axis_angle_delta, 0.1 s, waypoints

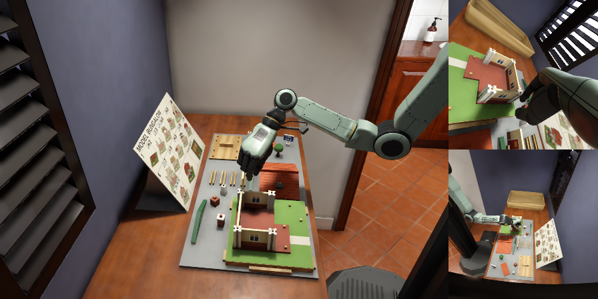R 599 112 145, 16 6 -99, 36 93 11, 7, tips 19 37 149, 21 75 150, 8 53 89, -13 49 80. Base. Camera 419 915 809, 27 -78 -57, -95 -32 -1

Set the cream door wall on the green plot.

position: 0.9 -1.7 -0.4; rotation: 0.05 0.06 -1.00 9.0; gripper: 0.8; thumb: 0.0 0.0 0.0; index: 0.0 0.0 0.0; middle: 0.0 0.0 0.0; ring: 0.0 0.0 0.0
base: 0.1 0.0 0.0
